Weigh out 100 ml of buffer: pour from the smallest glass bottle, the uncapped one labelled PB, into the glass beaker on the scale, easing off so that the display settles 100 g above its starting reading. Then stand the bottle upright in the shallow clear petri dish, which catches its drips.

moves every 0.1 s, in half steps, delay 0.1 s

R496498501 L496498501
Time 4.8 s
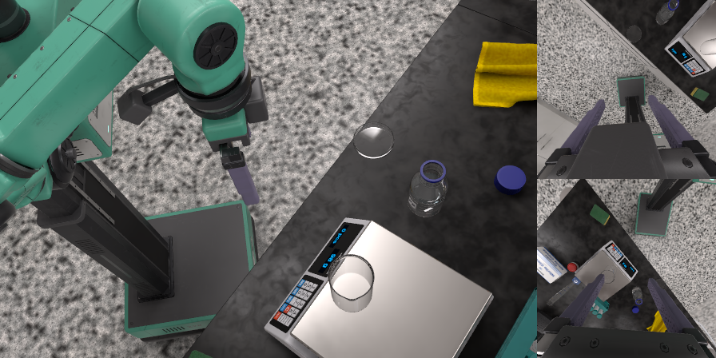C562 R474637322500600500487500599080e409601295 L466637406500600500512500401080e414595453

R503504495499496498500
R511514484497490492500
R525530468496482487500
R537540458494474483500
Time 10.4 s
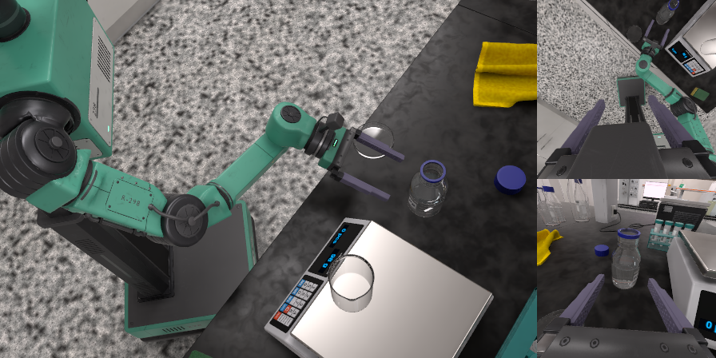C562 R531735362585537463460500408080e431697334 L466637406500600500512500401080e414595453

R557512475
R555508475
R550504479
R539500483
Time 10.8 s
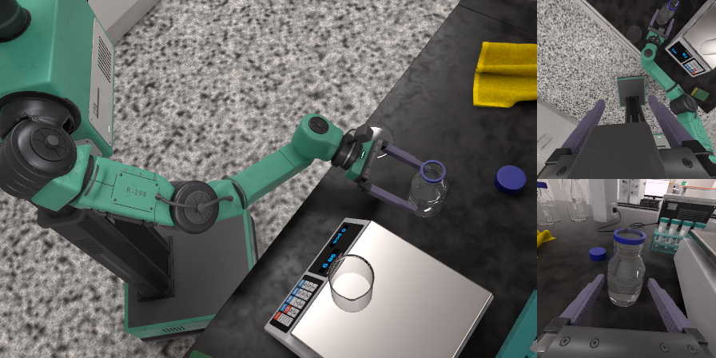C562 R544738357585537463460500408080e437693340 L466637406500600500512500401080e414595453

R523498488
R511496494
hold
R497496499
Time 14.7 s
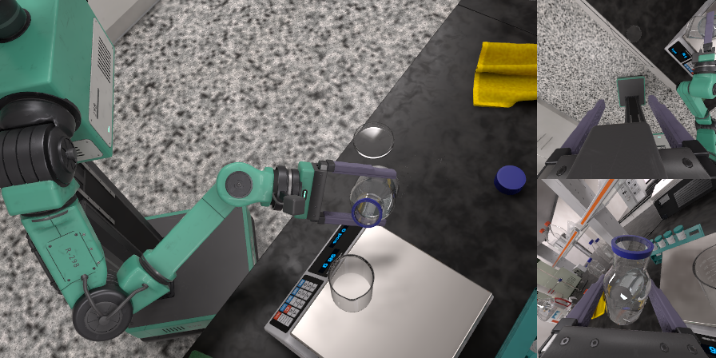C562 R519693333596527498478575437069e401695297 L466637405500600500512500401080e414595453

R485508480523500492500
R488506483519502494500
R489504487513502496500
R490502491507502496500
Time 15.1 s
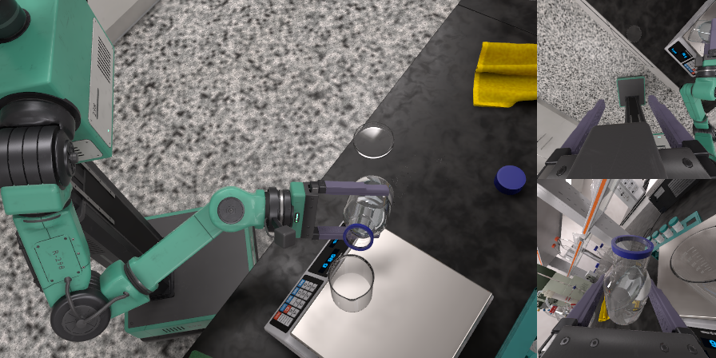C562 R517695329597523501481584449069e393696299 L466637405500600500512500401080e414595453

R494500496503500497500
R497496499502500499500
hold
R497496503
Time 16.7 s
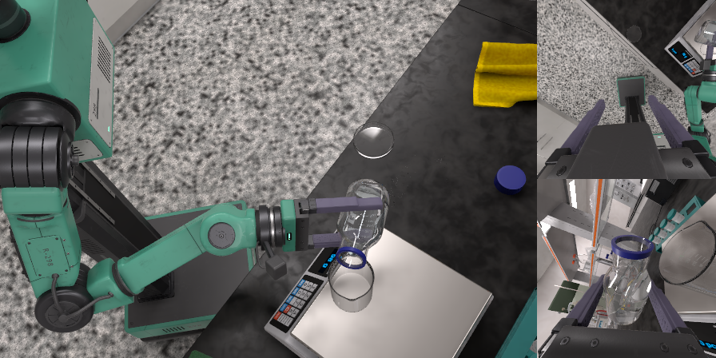C562 R515691324599513507489596473069e386699303 L466637405500600500512500401080e414595453

R496492501511500496500
R496492501509500495500
R496494501505502496500
R496494501504500499500
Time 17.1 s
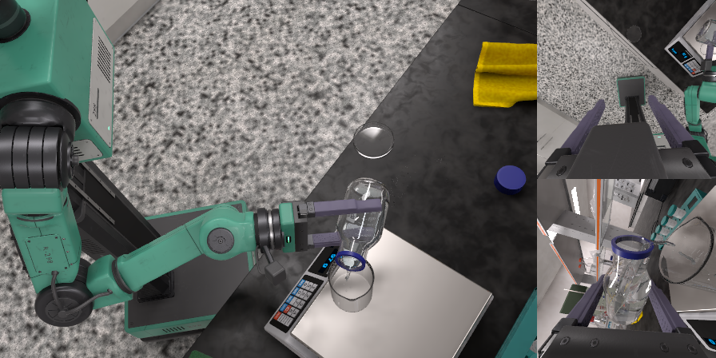C562 R514690324599510507492598480069e385700306 L466637405500600500512500401080e414595453

R497494503506500498500
hold
R498496501502500499500
R498496501502500499500
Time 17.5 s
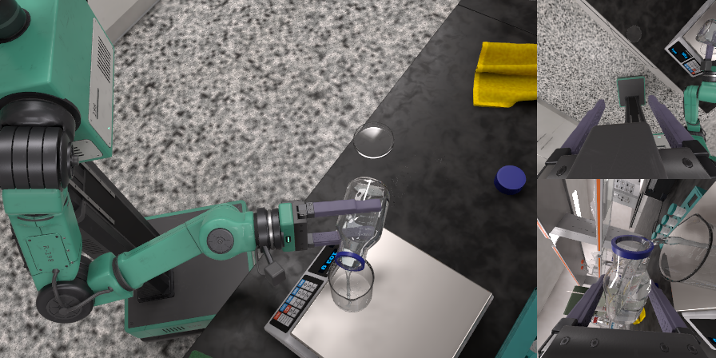C562 R514690324599509507492598482069e385701307 L466637405500600500512500401080e414595453

hold
R496494501502500499500
R496494501504500499500
hold
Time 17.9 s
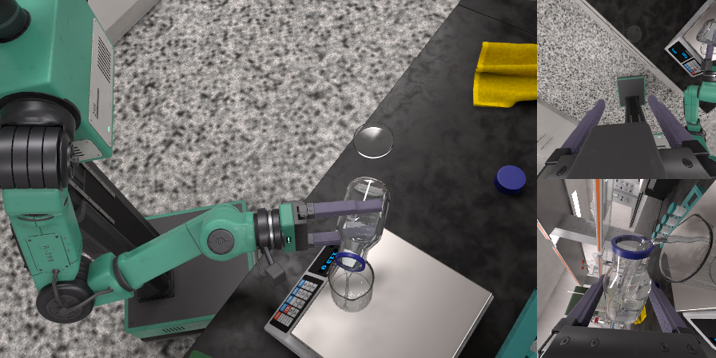C562 R515689324599509508492598484069e385701306 L466637405500600500512500401080e414595453

R497496503
R497494503502500499500
hold
R496496501503500497500
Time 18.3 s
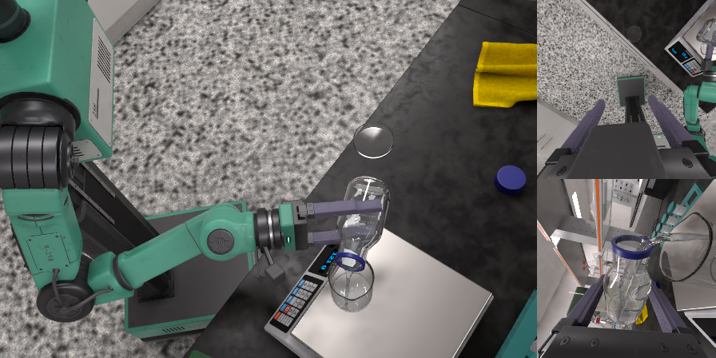C562 R515689324599509508493599486069e385701307 L466637405500600500512500401080e414595453

R496496501
R496496501502500499500
hold
R496496501502500499500
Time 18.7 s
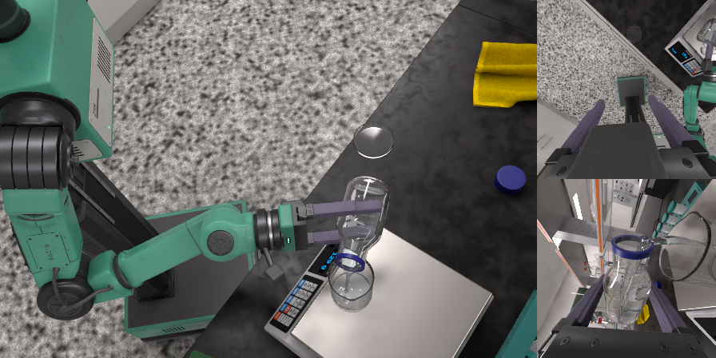C562 R514689324599508508493599487069e385701308 L466637405500600500512500401080e414595453

R496494501
R496494501502500499500
R496496501502500499500
R497496503503500497500
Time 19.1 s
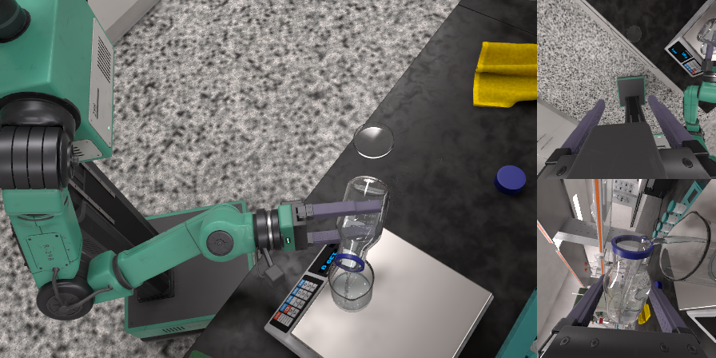C562 R514689324599507508494599489069e385701308 L466637405500600500512500401080e414595453

hold
R496494501502500499500
hold
R496496501502500499500
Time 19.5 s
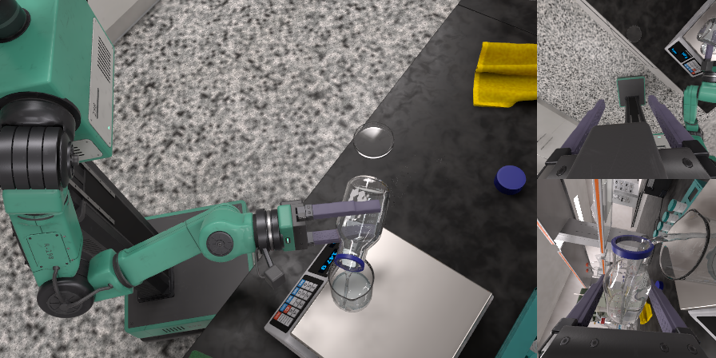C562 R514689324599507508494599490069e384702308 L466637406500600500512500401080e414595453

hold
R498496501502500499500
hold
hold
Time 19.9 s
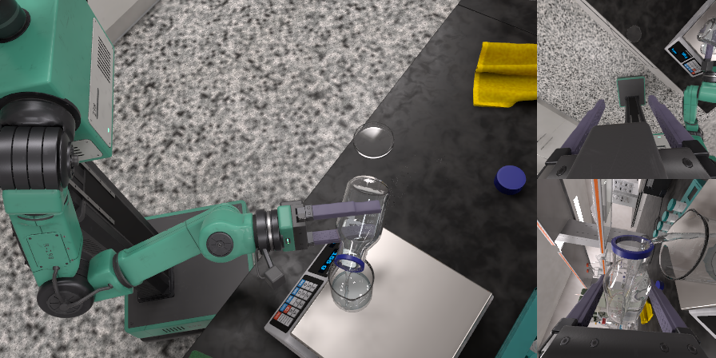C562 R514689324599506508494599491069e384702309 L466637405500600500512500401080e414595453

hold
hold
hold
R495496504
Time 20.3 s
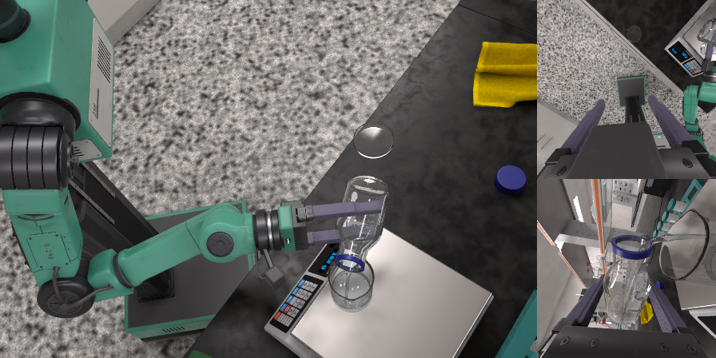C562 R514689324599506508494599491069e384702309 L466637405500600500512500401080e414595453

R496496506
hold
hold
R496496501
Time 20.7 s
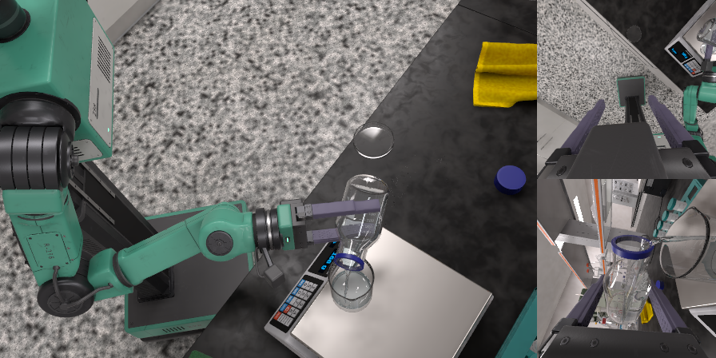C562 R514689325599506508494599491069e384702309 L466637406500600500512500401080e414595453

hold
hold
hold
hold
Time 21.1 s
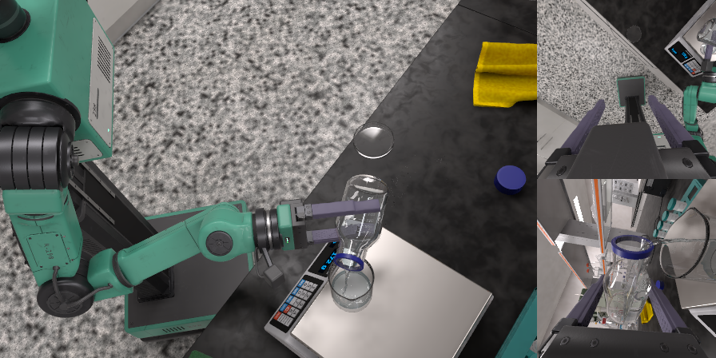C562 R514689325599506508494599491069e384702309 L466637405500600500512500401080e414595453

hold
hold
hold
hold
